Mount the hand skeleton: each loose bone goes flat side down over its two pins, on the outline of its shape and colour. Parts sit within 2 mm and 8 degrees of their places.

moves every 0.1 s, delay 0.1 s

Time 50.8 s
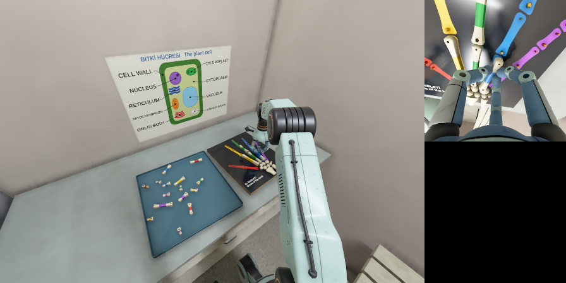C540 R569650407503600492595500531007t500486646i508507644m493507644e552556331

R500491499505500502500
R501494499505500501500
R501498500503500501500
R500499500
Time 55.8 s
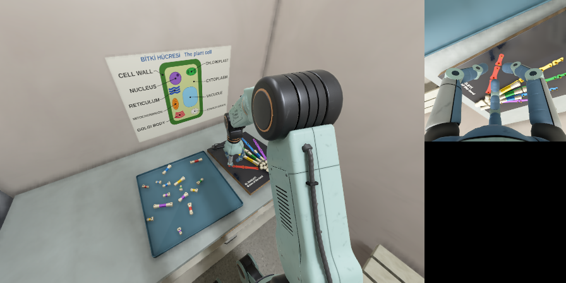C540 R522642376506600507525491596031t500477646i520512647m480511646e530527301

R448500466497469502500
R447501466497469501500
R447503466497469501500
R447507466497469501500
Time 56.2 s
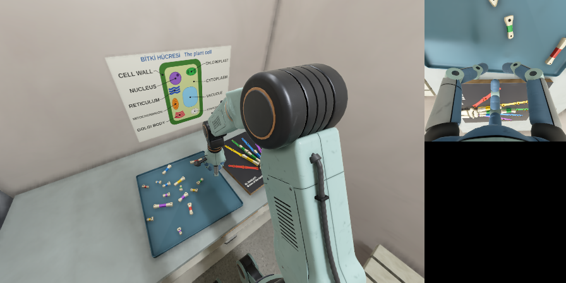C540 R502642363502600506484495599031t500477646i520512647m480511646e526525296

R448509467497470500500
R450511469497471500500
R456512473498475500500
R467512479498481500500
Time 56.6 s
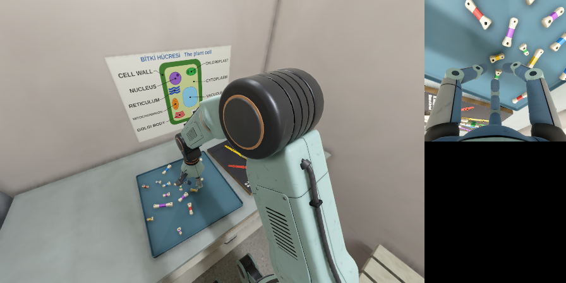C540 R477646346500600502438499578031t500477646i520512647m480511646e516527294

R478514486498487500500
R487513492499492501500
R494509497
R498504499
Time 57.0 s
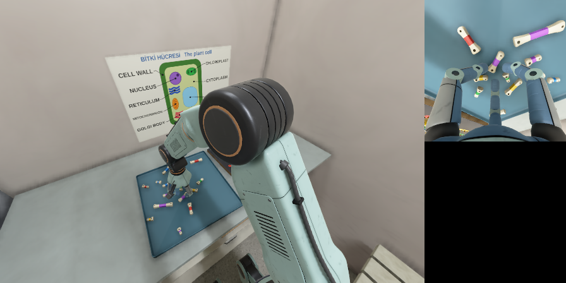C540 R468652341500600500425500566031t500477646i520512647m480511646e511529295

R500502500500500500500
hold
hold
hold
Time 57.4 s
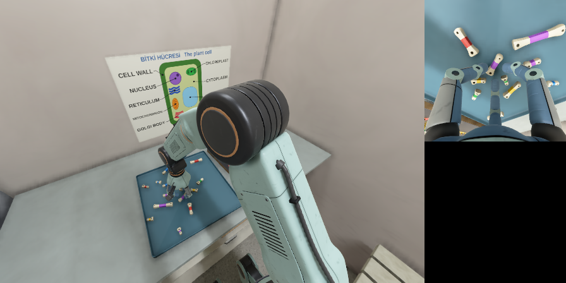C540 R468653341500600500425500566031t500477646i520512647m480511646e511530295

R500502500t500493500i506503500m494504500
R500504500
R499506500500499500500t500495500
R499507500
R500508500
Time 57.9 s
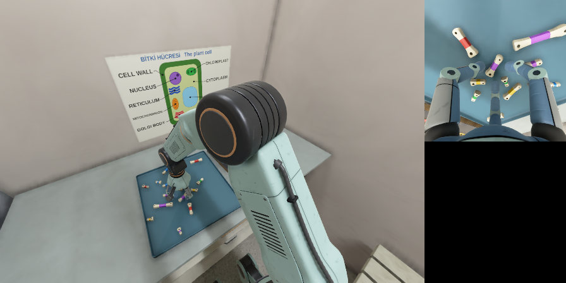C540 R468655341500600500424500565043t500470647i526514647m474515646e510531296

R500509500
R500508500
R500505500
hold
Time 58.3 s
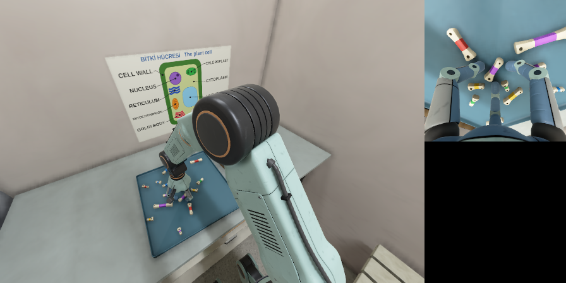C540 R468658341500600500424500565044t500470647i526515647m474515646e509532297

R500501500
hold
Ri500501500
Rt500506500i495498500m505497500
Rt500512500i490495500m510494500
Rt500512500m510494500
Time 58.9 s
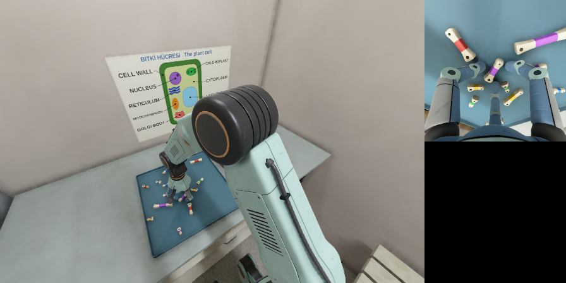C540 R468658341500600500424500565039t500473647i524514646m476514646e509532298

Rt500512500i490494500m510494500
Rt500505500i496498500m504498500
R500501500t500499500i496497500m505497500
Rt500502499i499498499m502498499
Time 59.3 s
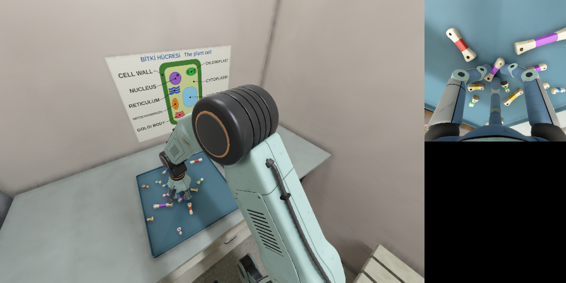C540 R468658341500600500424500565019t500482647i515509647m485509647e509532297

Rt500506498i495496497m506496497
Rt500509497i493495496m507495496
Rt500508497
hold
Ri497497498
